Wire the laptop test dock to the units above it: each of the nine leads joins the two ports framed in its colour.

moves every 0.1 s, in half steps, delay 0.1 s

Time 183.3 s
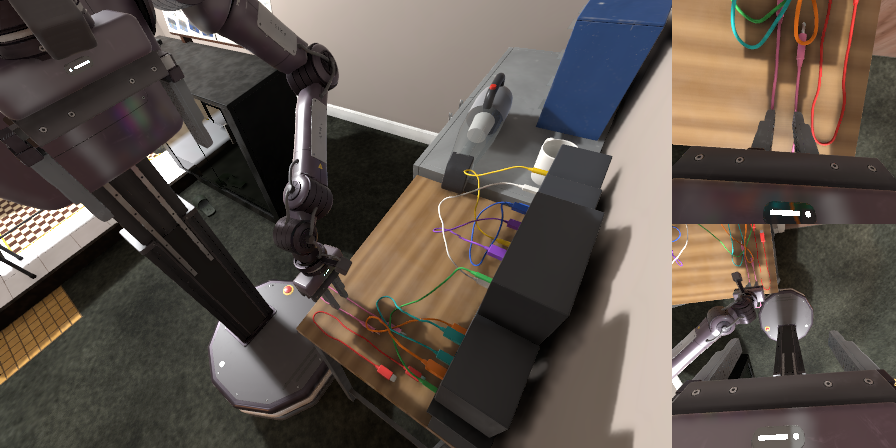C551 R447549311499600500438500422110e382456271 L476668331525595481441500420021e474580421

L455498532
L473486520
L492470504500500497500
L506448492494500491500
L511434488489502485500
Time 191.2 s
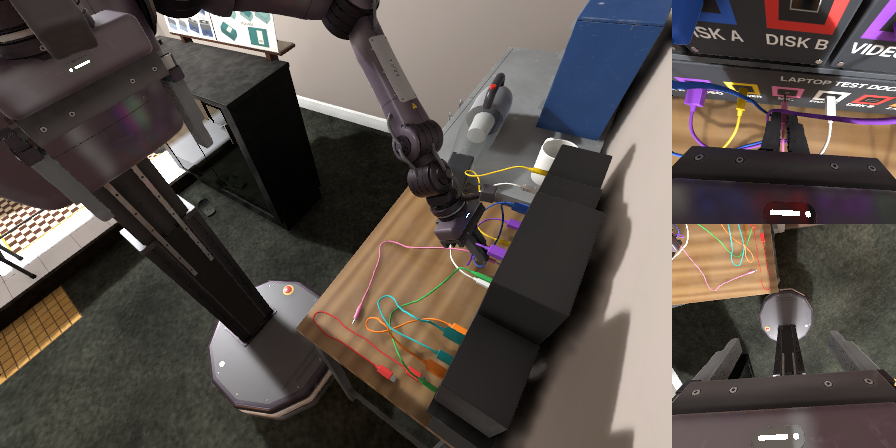C551 R447549311499600500438500421110e382456271 L557654343551577462440500420007e497552424

L510496490
L516496487
L523494482
L529492476
L534488472
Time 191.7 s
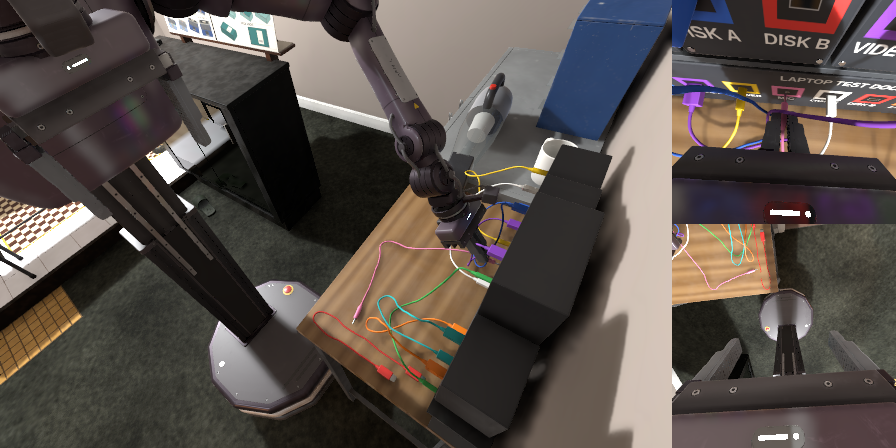C551 R446549312500600500438500421110e382456271 L557655343550579464440501420007e498553422

L539484469
L544482465
L540480467
hold
hold
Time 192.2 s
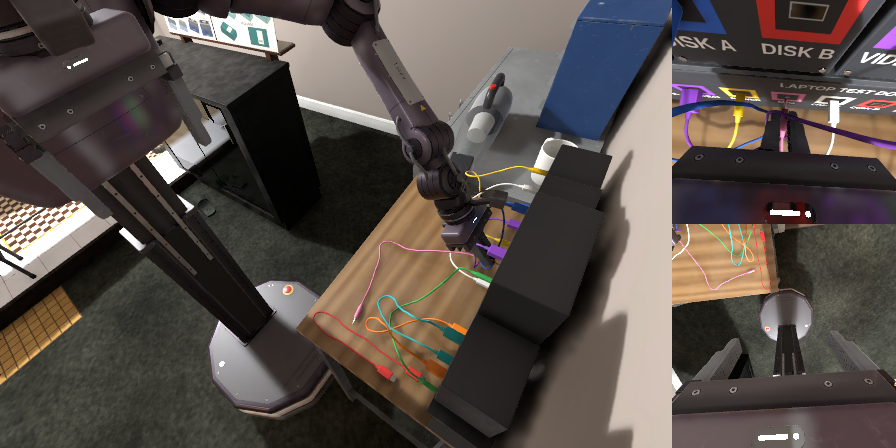C551 R447549312500600500438500421110e382456271 L559656342548580465440501420008e498554419

L531478473
hold
L533478470
L537478468
L537478468
hold
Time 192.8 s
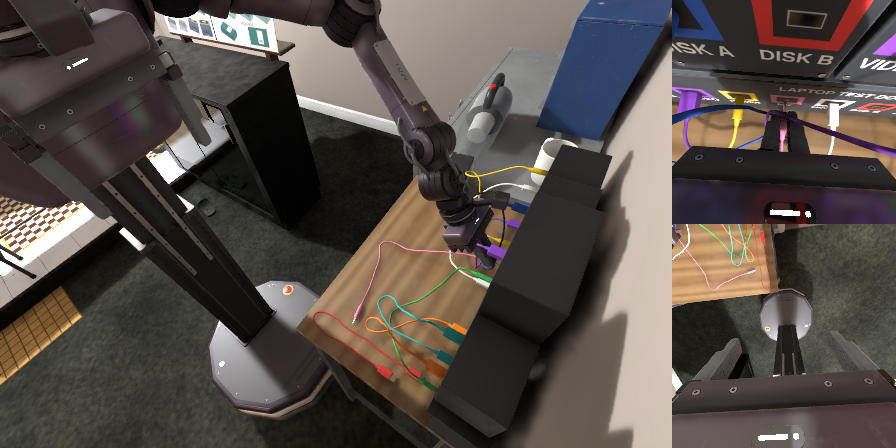C551 R447549312500600500438500421110e382456271 L560656341548580465440501420008e499554418

hold
hold
L532478471
L536476469
L536476469
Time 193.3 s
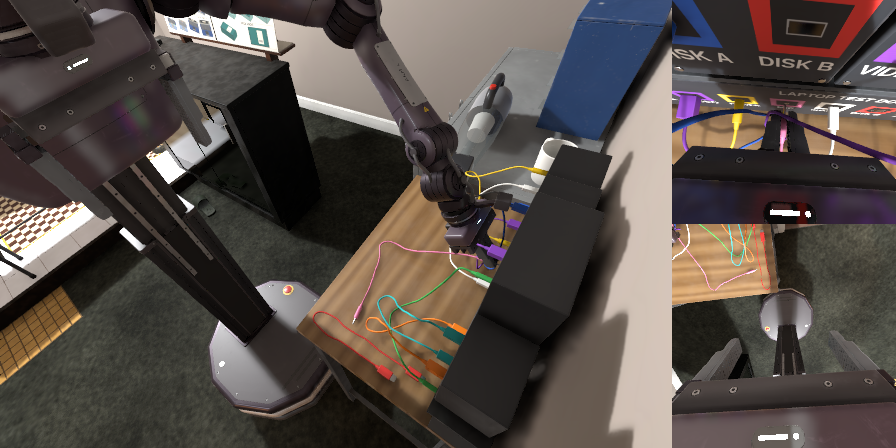C551 R447549312500600500438500421110e382456271 L561656340548580465440501420008e499554418

hold
hold
hold
L532478471e505500486
L536478469e507498483
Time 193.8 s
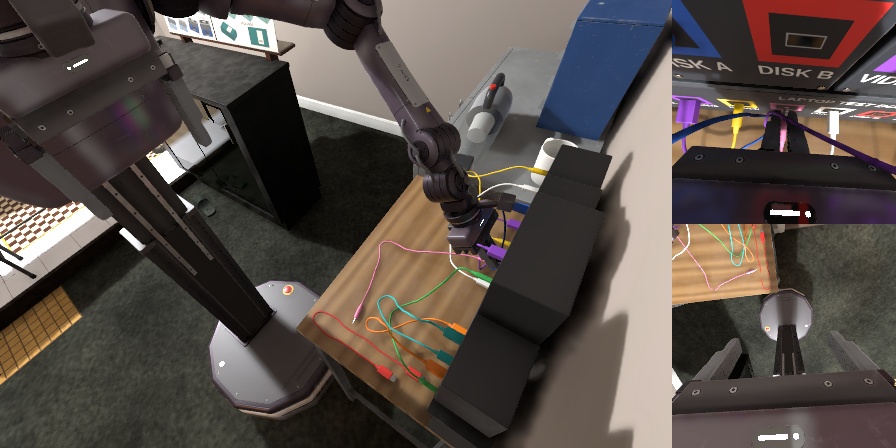C551 R447549312500600500438500421110e382456271 L562656340548580465440501420008e499555417

hold
L532476471
hold
hold
L514486488495500494500
L500496500498500499500
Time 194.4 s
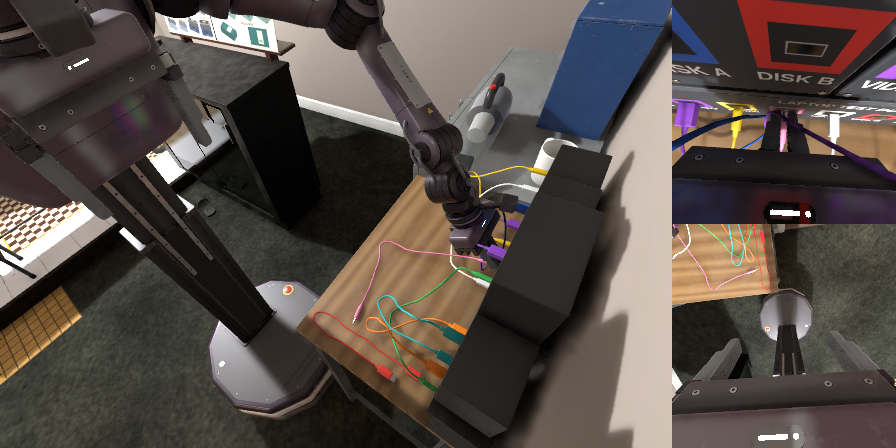C551 R447549312500600500438500421110e382456271 L563656339548580465440501420007e500554416

L496500502500500500500
hold
hold
hold
L492494504492500490500
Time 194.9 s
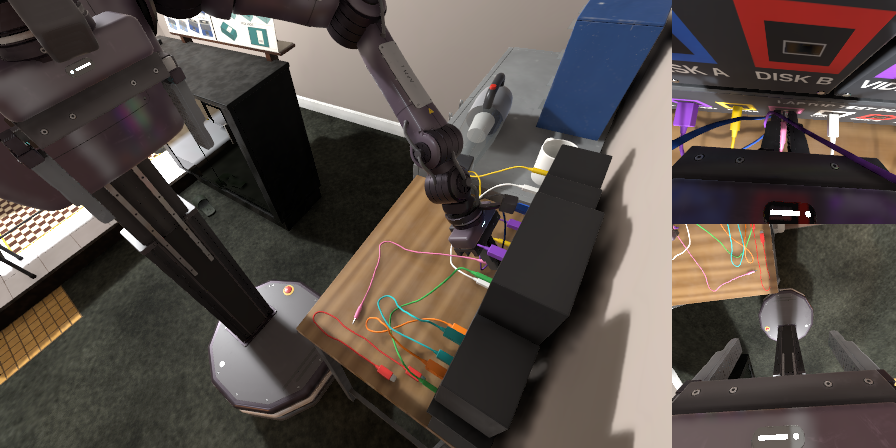C551 R447549311499600500438500422110e382456271 L563656339548580465440501420007e500554417

L484490506485500482500
L480488508482500480500
L483486507484500481500
L488490506490500486500
hold
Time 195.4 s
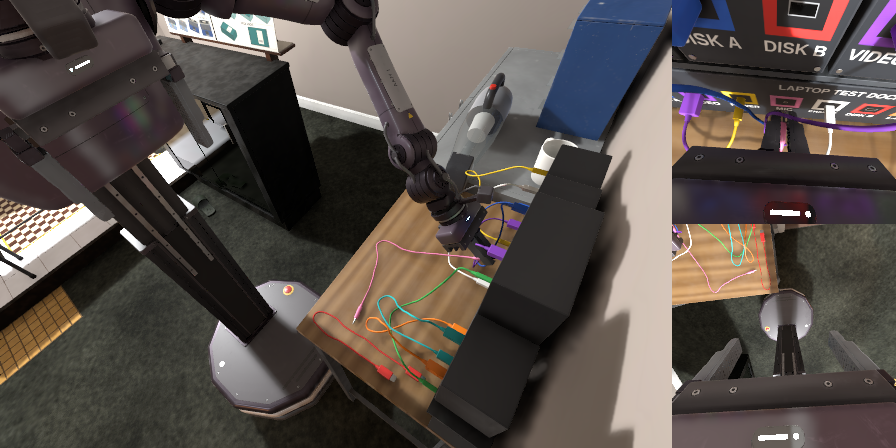C551 R447549311499600500438500421110e382456271 L559654341558569456440500420007e496555424

hold
L501498496
L503498495
L506498495
L507496493
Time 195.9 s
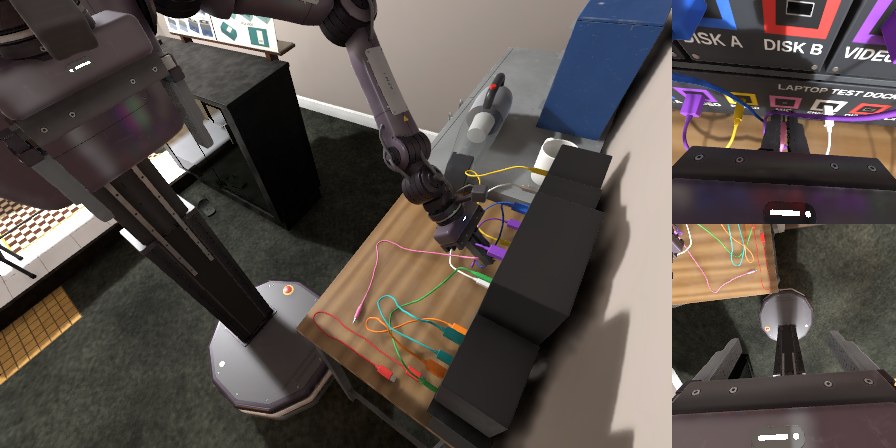C551 R447549311499600500438500422110e382456271 L560654341560566455440500420007e496555424

L510496490
L511496488
L512496489
L512496489
L516494487498500499500
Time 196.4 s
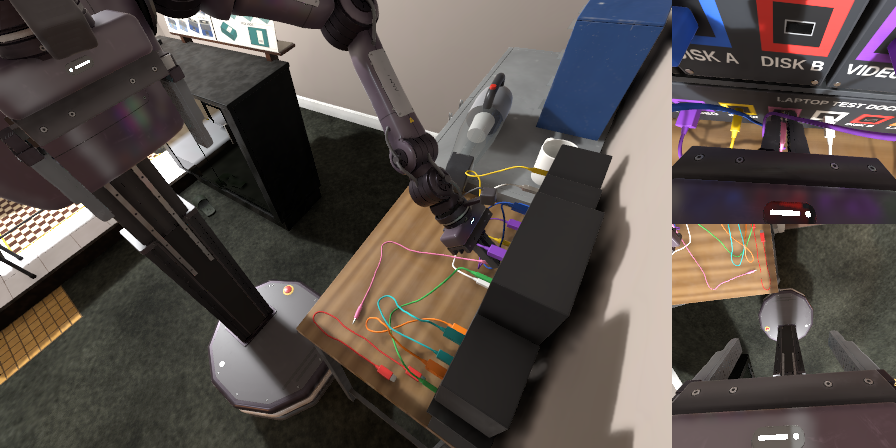C551 R447549311499600500438500421110e382456271 L563654339560567456440500420007e497556421

L516492487
L516492487
hold
hold
L520492485
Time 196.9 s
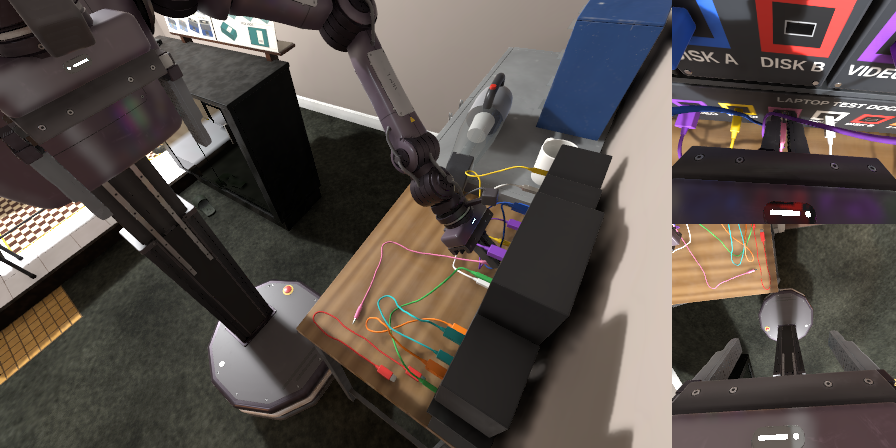C551 R447549312500600500438500421110e382456271 L563654338559568456440500420007e497556420

L524492483
L525492481
hold
hold
hold
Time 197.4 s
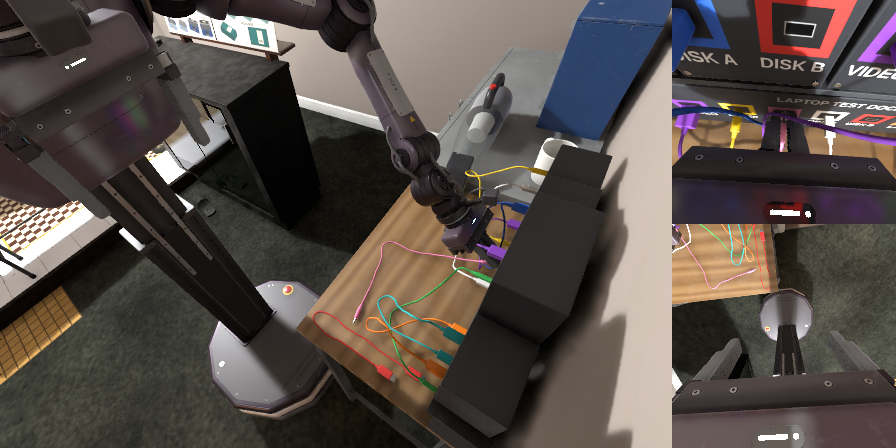C551 R446549312500600500438500421110e383456271 L563654339559568456440500420007e497557420

hold
L528492478
L532492476
L533492474
hold
hold
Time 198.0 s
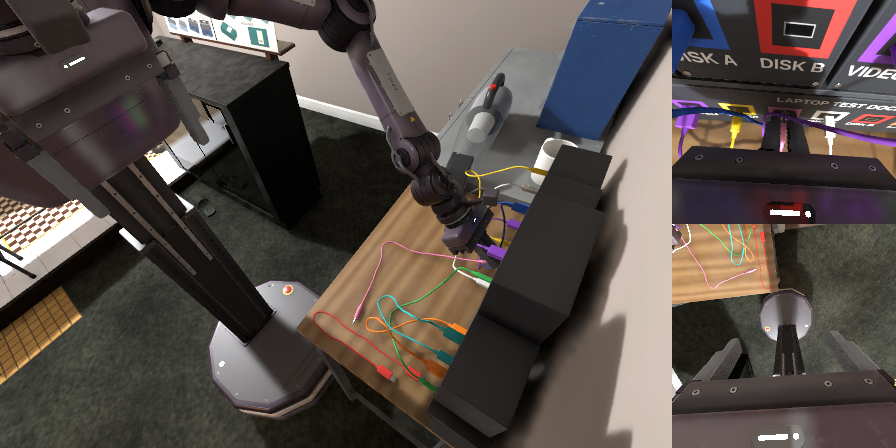C551 R446549312500600500438500421110e383456271 L563654339558568456440500420007e497557420

L537490472
L541490470
hold
L542490468
hold
hold
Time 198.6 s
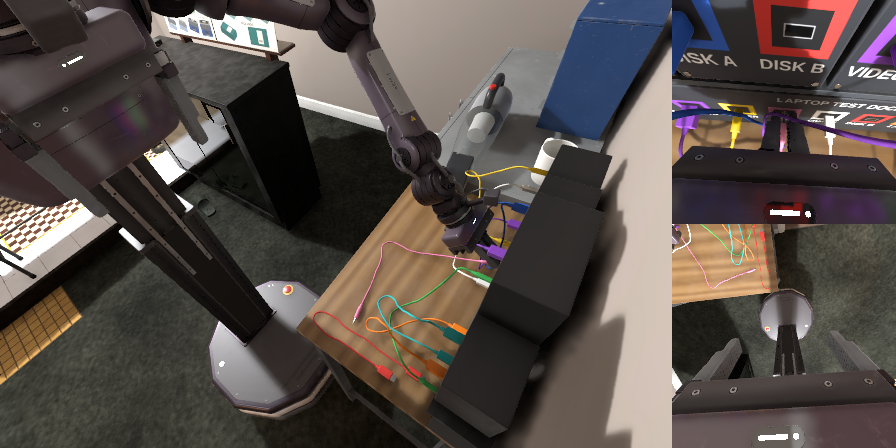C551 R446549312500600500438500421110e383456271 L563654339558569457440501420007e497557419

L544490465
L548490463e509504470
hold
hold
hold
L523494482497500498500
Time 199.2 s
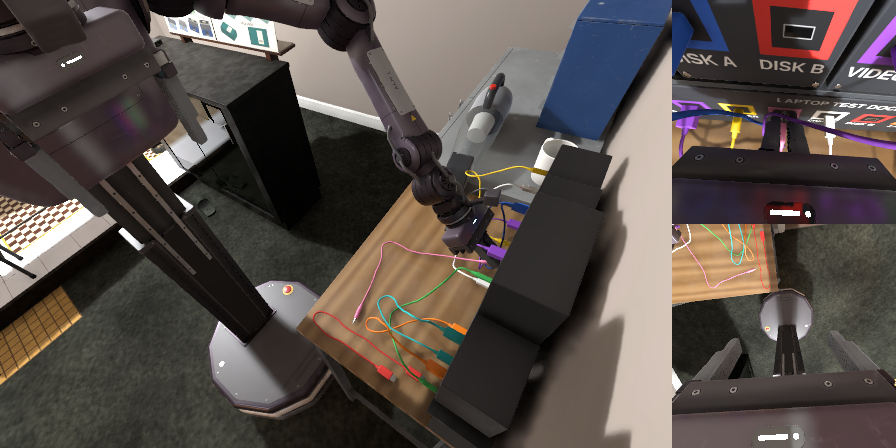C551 R445549312500600500438500421110e383456271 L563654339558569457440501420007e498556418

L501498498498500499500
L496498499498500499500
L497498498
hold
hold
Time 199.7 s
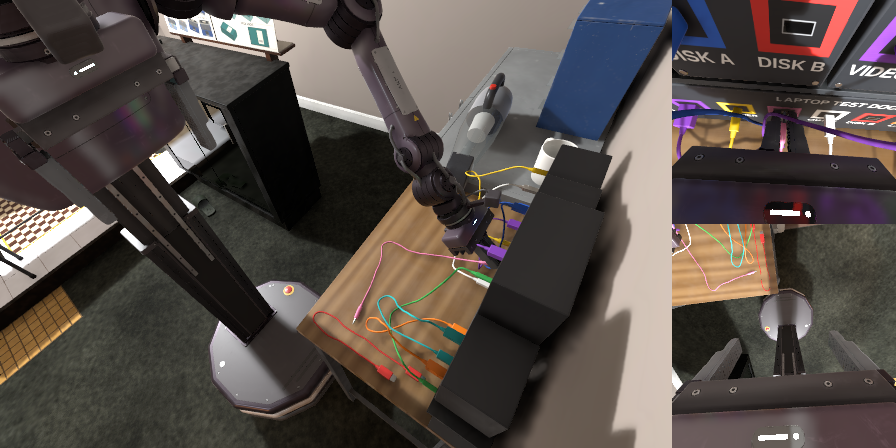C551 R448550310499600500438500422110e382456271 L562655338557570457440500420007e498555421

hold
hold
hold
hold
hold
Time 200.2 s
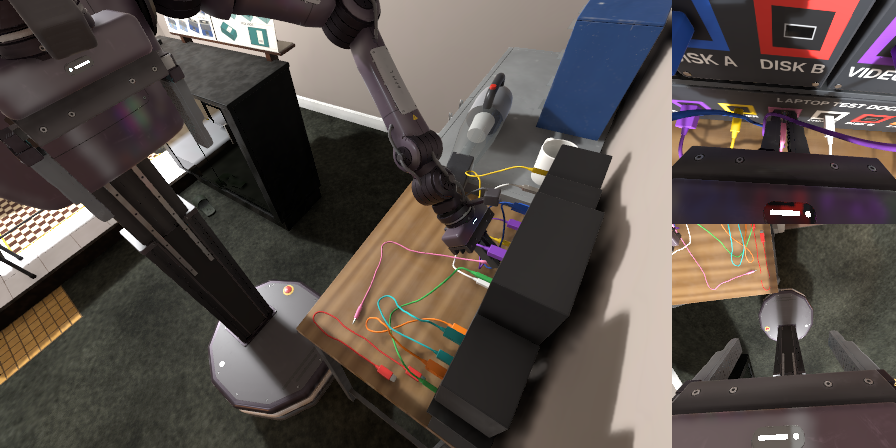C551 R447549311499600500438500422110e382456271 L563654339557569457440500420007e497555421

L496496502
hold
hold
hold
L479490512
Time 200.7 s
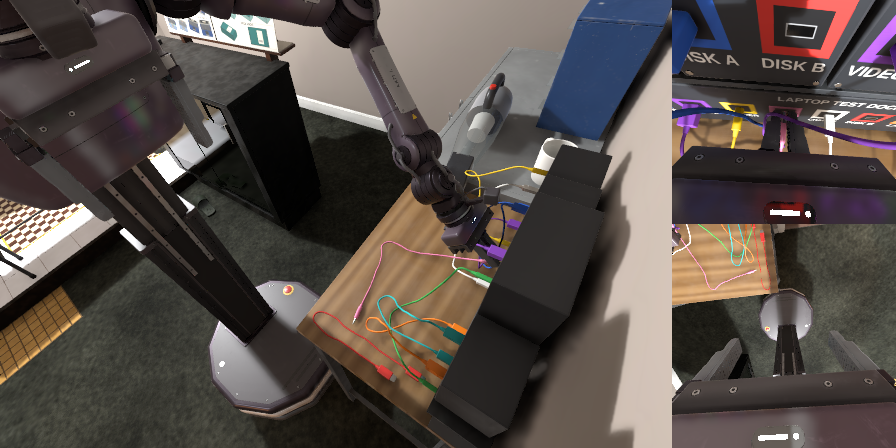C551 R447549311499600500438500421110e382456271 L562654339558569457440500420007e497555421

L457480526
L440464534502498504500
L428454533506498509500
L421456530510494514500
L417464528513488519500
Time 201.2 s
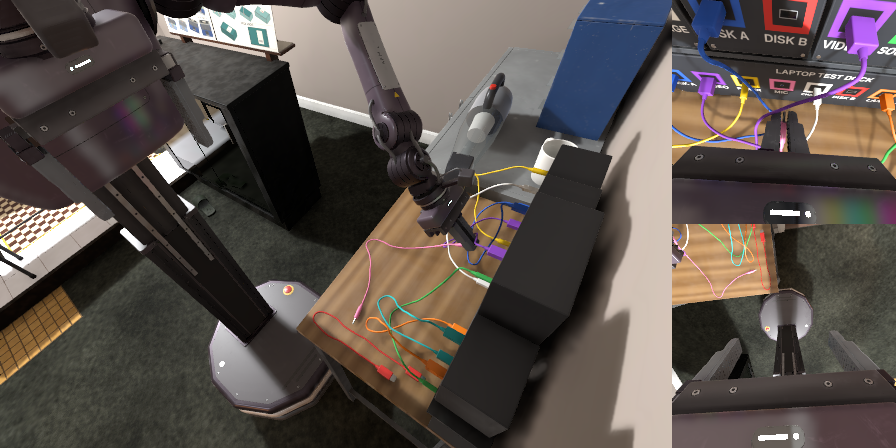C551 R447549312499600500438500421110e382456271 L548646347555573460441500419007e495548432

L420478527514480522500e500474514
L427494527512476521500e503486502
L434506525512476521500
L438514522511474520500
L449532518509472519500
